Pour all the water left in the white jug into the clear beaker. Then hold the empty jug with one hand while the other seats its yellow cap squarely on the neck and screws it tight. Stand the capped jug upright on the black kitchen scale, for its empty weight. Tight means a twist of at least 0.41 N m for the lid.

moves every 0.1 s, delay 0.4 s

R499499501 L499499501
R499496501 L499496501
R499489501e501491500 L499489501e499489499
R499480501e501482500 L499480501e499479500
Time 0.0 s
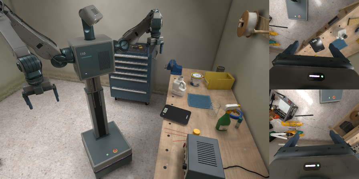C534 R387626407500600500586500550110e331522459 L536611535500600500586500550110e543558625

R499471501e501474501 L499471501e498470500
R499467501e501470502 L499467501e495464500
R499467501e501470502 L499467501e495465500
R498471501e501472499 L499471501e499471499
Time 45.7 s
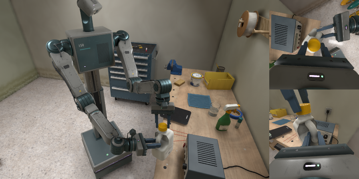C534 R532673385597515519521488403023e423653446 L536655394503595470403509521046e500644484

L499501502507576492500
L498501502507576492500
L498501503507576492500
L499501503507576492500
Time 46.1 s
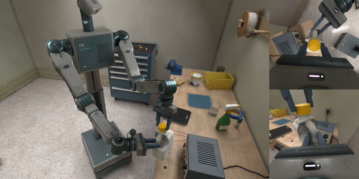C534 R532673385597515519521489403023e423653446 L536655395492597477436513576046e505639482

L499501503507577492500
L499501503507577492500
L500501504507577492500
L500501503507577492500
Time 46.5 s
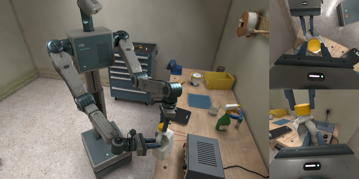C534 R532673385597515519521489403023e423653446 L535655395488599495523508597046e507628478

L500501503507577492500
L500501503507577492500
L500501503507577491500
L501501503507576491500
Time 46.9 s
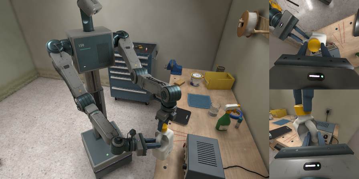C534 R532673385597515519521489403023e423653446 L535655395496600507581500558046e505620474

L501500502507576491500
L501501502507576491500
L501501501507577491500
L501501501507576491500
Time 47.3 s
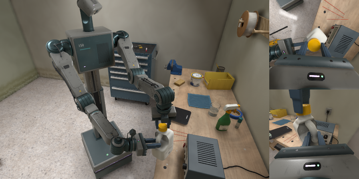C534 R532673385597515519521489403023e423653446 L536655395512599510598491480046e500622473

L501500501507570492500
L501500501506561492500
L500500501505549494500
L500501501504538495500
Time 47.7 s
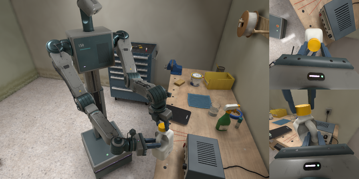C534 R532673385597515519521488403023e423653446 L536655395525597501551487415046e494632476

L500501501503527496500
L499501501502520497500
hold
L499501502
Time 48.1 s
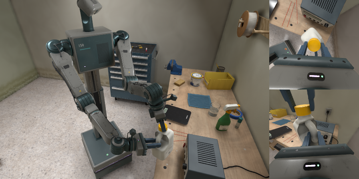C534 R532673385597515519521489403023e423653446 L536655395528595489496490401046e491639479

hold
hold
hold
R499496501501498499513
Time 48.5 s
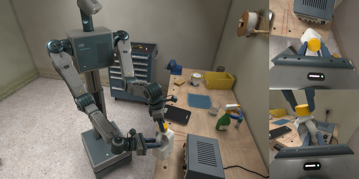C534 R532673385597515518520488403023e423654447 L536655394529595486481491402046e491641480

hold
hold
R498496501500499500500
hold
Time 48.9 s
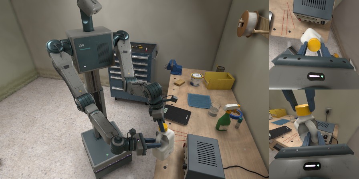C534 R532673385597515518520488403023e423654447 L536655394529595485480491402046e491641480

hold
hold
hold
hold
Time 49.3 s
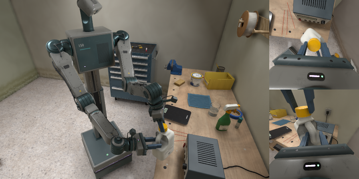C534 R532672385597514519521488403036e423653446 L536656395528595486478492403046e491641480

hold
R499499503
hold
hold
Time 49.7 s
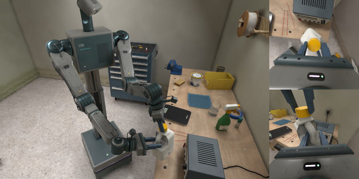C534 R532672385597514519521488403036e423653446 L536656395528595486478492403046e491641480

hold
hold
R486496499 L506492508
R473494496 L514486515499501499500
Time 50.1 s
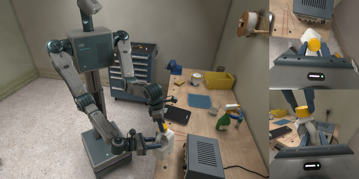C534 R532673385597514519521488403036e423653446 L536656395528595486478492403046e491641480

R463493494 L519474527496504498500
R462492494 L521465536493508496500
R469493496 L525461546490514493500
R477494498 L529464552490520491500
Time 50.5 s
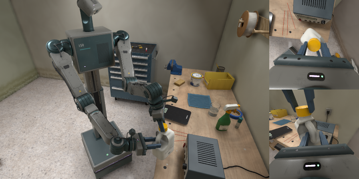C534 R529672385597515519521488403036e421655447 L538654396528595486478492403046e492641480

L536472556492524489500
L541481558494526489500
L543491559496525490500
L543498560498524491500
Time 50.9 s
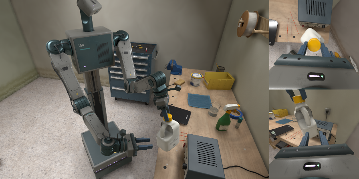C534 R518670383597515519521488403036e415661448 L547643410531591471462484409046e496649486

L540504561499521494500
L537508563500519496500
L534513564502515499500
R498498501 L531518566503512501500
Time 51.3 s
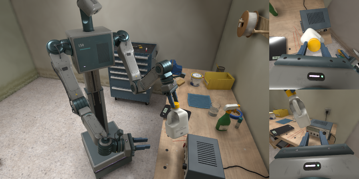C534 R518670383597515519521488403036e414661448 L559640425531586460441485421046e510659501

L527523566505508503500
L523526567507505504500
L520529567509502505500
L518531568511500505500
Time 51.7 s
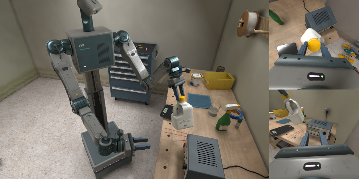C534 R518670383597515519521488403036e414661448 L571644445526586455427487433046e529664524

L517533567513500504500
L517534565515500502500
L516534557515501501500
L513532546514501501500
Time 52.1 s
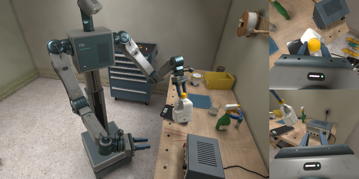C534 R518670383597515519521488403036e414661448 L579654465520590462425489435046e542663549

L507529531511501503500
L502526517508501503500
L499519507505500503500
L498513503
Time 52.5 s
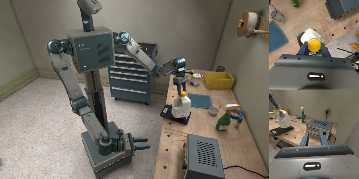C534 R518670383597515519521488403036e414661448 L584665483518595476424498435046e547661568

L498506502501500501500
hold
hold
hold
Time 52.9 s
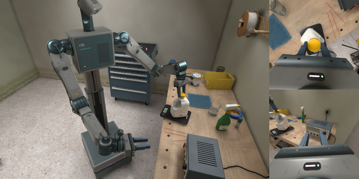C534 R518670383597515519521488403036e414661448 L585672488515597483424500435046e546662570

hold
hold
hold
hold
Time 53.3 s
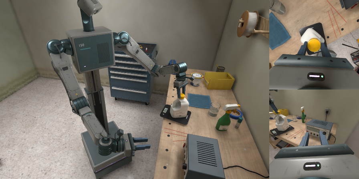C534 R518670383597515519521488403036e414661448 L585673488514598483424500435046e546662571

R497498500 L498498500
hold
hold
R498498500 L498497500
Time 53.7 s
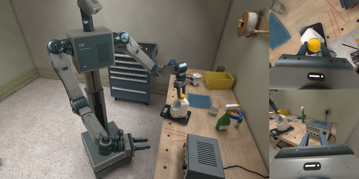C534 R518670383597515519521488403036e414661448 L585673488514598483424500435046e545662570

hold
hold
L498498500500500500532
hold
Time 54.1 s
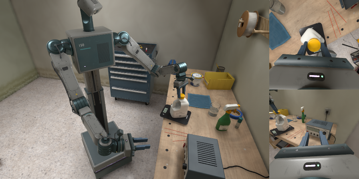C534 R518670383597515519521488403036e413661448 L585673488514598483424500435046e545662570

hold
hold
hold
hold
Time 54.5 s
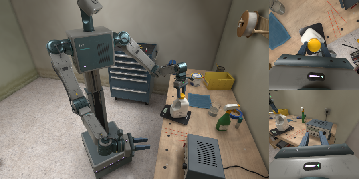C534 R518670383597515519521488403036e413661448 L585673487514598483424500435054e545662570

hold
hold
hold
L498487501498500497500
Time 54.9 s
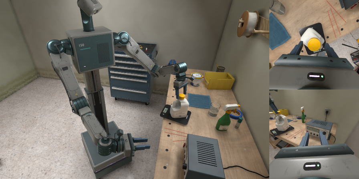C534 R518670382597515519521488403036e413661448 L585673487514598483424500435078e545662570

L497475502497500495500
L495462504495500492500
L492456505494500491500
L491457506494500491500
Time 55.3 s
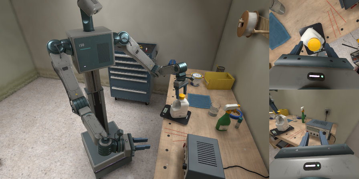C534 R518670382597515519521488403036e413661448 L585673487514597483424500435078e545662570

L491461505495500493500
L493470504496500494500
L494478503
hold
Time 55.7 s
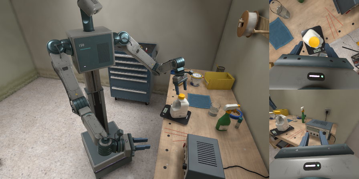C534 R518670383597515519521488403036e413661448 L584661489523595477424503435078e549658574

L497493501499500499500
hold
hold
hold
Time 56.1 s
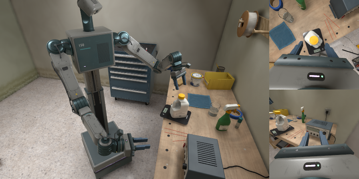C534 R518670383597515519521488403036e413661447 L582653490528593474424504435078e552655576

hold
hold
hold
hold
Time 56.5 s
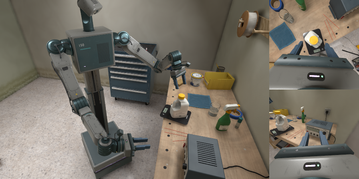C534 R518670383597515519521488403036e413661447 L582653490528592474424504435078e552654576

hold
hold
hold
hold
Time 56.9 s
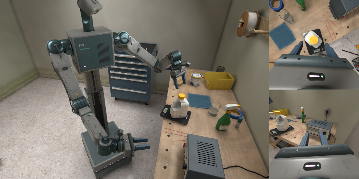C534 R518670382597515519521488403036e413661447 L582653490528592474424504435078e552654576

hold
hold
hold
hold
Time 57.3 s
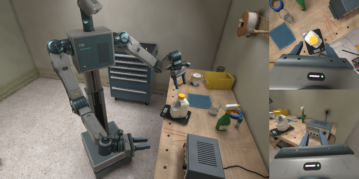C534 R518670383597515519521488403036e413661448 L582653490528592474424504435078e552654576

hold
hold
hold
hold
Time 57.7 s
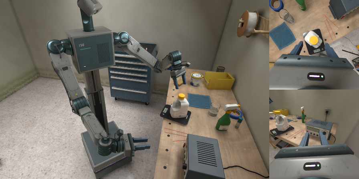C534 R518670383597515519521488403036e413661447 L582653490528592474424504435078e552654576

done
